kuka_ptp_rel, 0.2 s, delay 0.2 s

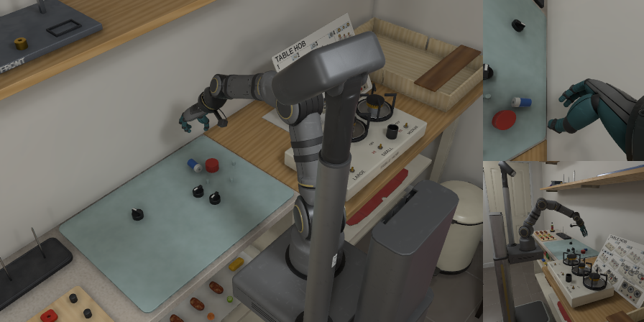R joints 32 25 22 93 17 30 -76, 582 -89 172, 19 -30 -93, 76 65 -6, 38, tips 13 14 105, 18 65 105, 3 64 105. Torso joints 584. Base. Camera -404 714 1159, 53 -53 -66, -72 -69 -3

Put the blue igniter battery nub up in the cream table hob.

PTP_REL {A1 2.89, A2 1.13, A3 3.23, A4 -0.03, A5 0.98, A6 1.34, A7 -7.45}
GRIP(37.3)
